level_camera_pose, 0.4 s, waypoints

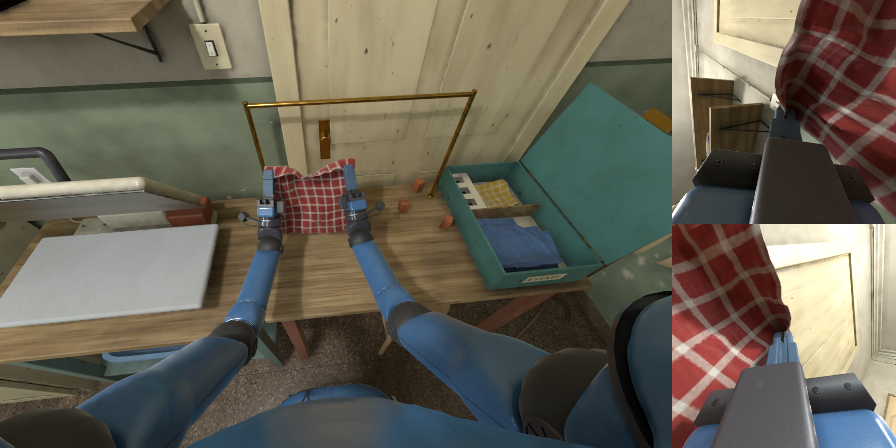R 36 522 605, -19 -72 67, 20 -69 -69, 2. L -196 521 583, 2 -72 69, 2 69 72, 2. Base. Head -6 53. Camera 829, 0 80 61, 100 0 0
R509630401481428567520431431002 L451630396502428569502569572002 B500500500 E500500

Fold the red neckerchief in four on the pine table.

R509630401481428567520431431000 L451630395502428569502569572000
